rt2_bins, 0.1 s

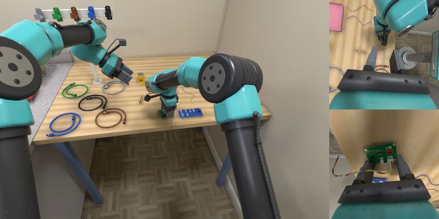R 700 -41 15, -2 4 -100, 95 31 0, 59. L 694 128 228, 1 -74 -67, -100 -2 1, 34. Camera 54 -3 608, 74 -3 -67, -4 -100 0

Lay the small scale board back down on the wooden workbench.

0 128 128 128 128 128 128 60 128 128 128 128 128 128 163
